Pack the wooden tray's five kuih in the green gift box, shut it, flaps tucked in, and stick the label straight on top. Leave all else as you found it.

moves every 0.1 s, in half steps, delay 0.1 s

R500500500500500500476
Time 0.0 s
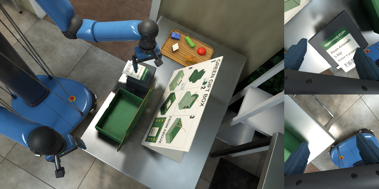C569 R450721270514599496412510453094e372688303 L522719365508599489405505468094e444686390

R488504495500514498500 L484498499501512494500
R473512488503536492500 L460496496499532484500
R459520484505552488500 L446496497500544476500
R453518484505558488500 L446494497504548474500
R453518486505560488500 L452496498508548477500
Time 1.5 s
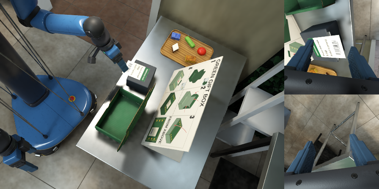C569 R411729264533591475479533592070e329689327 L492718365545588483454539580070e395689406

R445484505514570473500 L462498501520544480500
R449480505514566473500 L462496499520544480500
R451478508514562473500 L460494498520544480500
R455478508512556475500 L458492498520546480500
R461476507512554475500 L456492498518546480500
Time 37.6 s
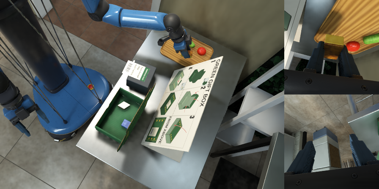C569 R417718293537582456576500565070e343676379 L570727391555583490518500598030e458691419

L403474437499514494500
L410478426500512498500
L415480418500510502500
L415484416500506502500
L415488416500506500500
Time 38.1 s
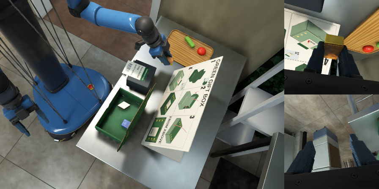C569 R417718293537582456576500565070e343676379 L544720373556581483529500596030e444691424

L415494416498504498500
L415500416498502498500
L417506414498504500500
L420510412500506502500
L422512407502510504500
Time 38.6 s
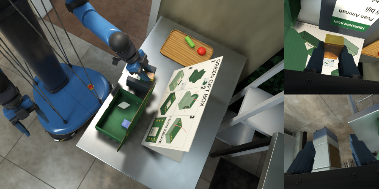C569 R417718293537582456576500565070e343676379 L521720350557580481532500595030e444691425

L424516405501512506500
L426518405503512510500
L426518403503514512500
L429518401503514512500
L434518408505514512500
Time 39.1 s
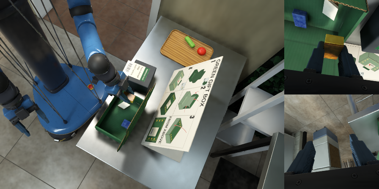C569 R417718293537582456576500565070e343676379 L500725324549584478542500591030e449691411

L459510442
L486504481
L498500500
hold
hold
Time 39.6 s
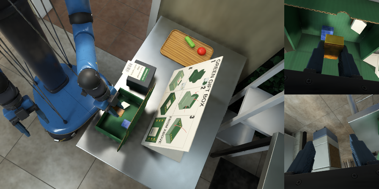C569 R417718293537582456576500565070e343676379 L493726314544587477546500589030e450690405

L500500500500502500500
L500518500
L500550500
L500570500
L500572500
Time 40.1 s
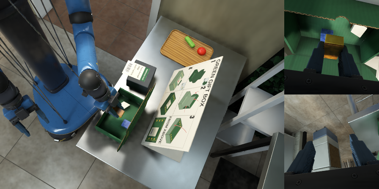C569 R417718293538582456576500565070e343676379 L493734314544587477547500588030e450690406

L500562500
L500548500
L500528500500500500510
L500510500
hold
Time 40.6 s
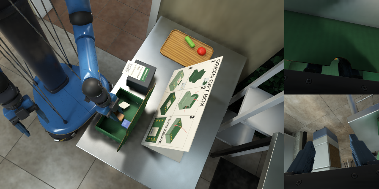C569 R417718293537582456576500565070e343676379 L493747314544587477547500588030e450690406

hold
hold
hold
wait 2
L500460500
L500418502
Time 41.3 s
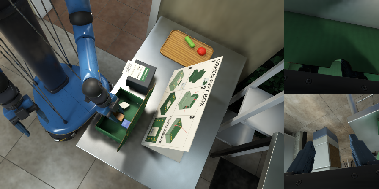C569 R417718293537582456576500565070e343676379 L493744314544587477547500588040e450690406

L505398507
L516398520498502498500
L540426548497508494500
L563462578495512490505
L574486591493514487500
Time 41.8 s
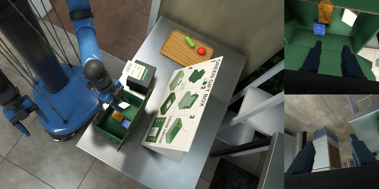C569 R417718293538582456576500565070e343676379 L501722324546584472552500586040e449691414

L576496593493514485500
L574500593493514487500
L572502591493514487500
L572502591493512487500
L572502593493512489500
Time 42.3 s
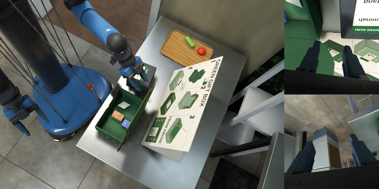C569 R417718293538582456576500565070e343676379 L522722349550576459563500578045e439691430

L572498593495510493500
L574496593498508496500
L574498593500506498500
L574504593
L576510593502500500500
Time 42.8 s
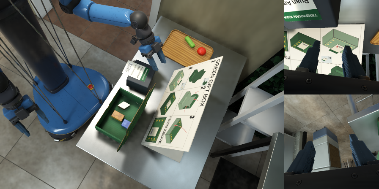C569 R417718293538582456576500565070e343676379 L543722375549573453569500573045e438691425

L576512591502500502500
L574514591504502502500
L574518593506504505500
L572518593507508507500
L572518593511512509500
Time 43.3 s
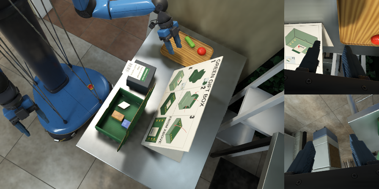C569 R417718293538582456576500565070e343676379 L564726400545576453572500569045e458691423

L568518594517514514500
L566516596521518516500
L565516598522522518500
L558514592524522518500
L535508555517514512500
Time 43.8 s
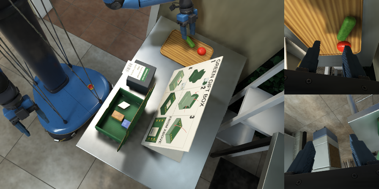C569 R417718293538582456576500565070e343676379 L582731426525589462584500555045e489680431

L510502519
L498498500502500500500
hold
hold
hold
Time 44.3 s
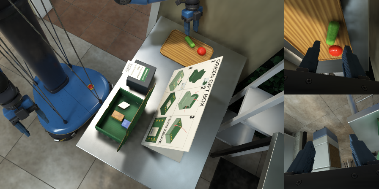C569 R416718293538582456576500565070e343676379 L583731428522591465585500553045e492678432

L502504500
hold
hold
hold
L507518485500500500497
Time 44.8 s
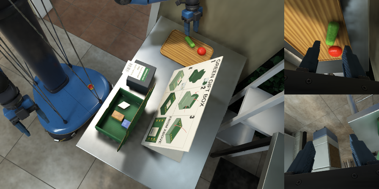C569 R417718293537582456576500565070e343676379 L584732428522591465585500553045e493678432

L515540471
L515548471
L512546479500500498500
L507544487
L502538496
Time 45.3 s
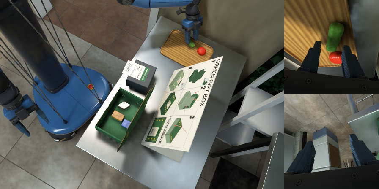C569 R417718293537582456576500565070e343676379 L587744422522591464585500553042e496676430

L500520500
L500506500
L500500500500500500497
hold
hold
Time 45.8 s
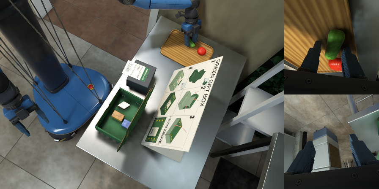C569 R417718293537582456576500565070e343676379 L587747422522591464585500553039e497676430

L498500500500498500497
hold
L500498500500500500497
hold
L500500500500500500497
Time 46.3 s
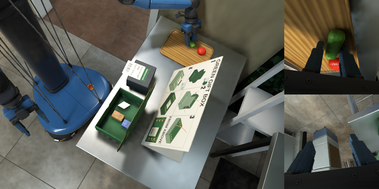C569 R417718293538582456576500565070e343676379 L587747422523591465585500553033e497676430

hold
L500500500500500500497
hold
L500498500500500500497
hold
